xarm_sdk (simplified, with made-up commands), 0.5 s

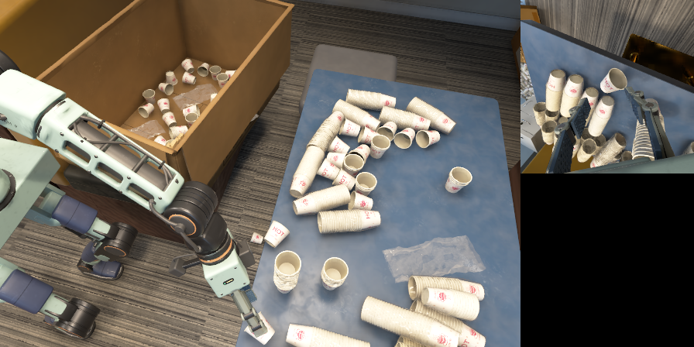R 726 -90 856, 40 -21 -89, -48 78 -40, 68. Camera 793 -278 1603, -15 56 -82, 97 26 0
arm.set_servo_cartesian([725.5, -90.4, 855.8, -156.0, 12.0, -143.0])
arm.set_gripper_position(417)

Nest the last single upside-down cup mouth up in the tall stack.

arm.set_servo_cartesian([716.1, -86.4, 831.2, -171.5, 31.1, -191.9])
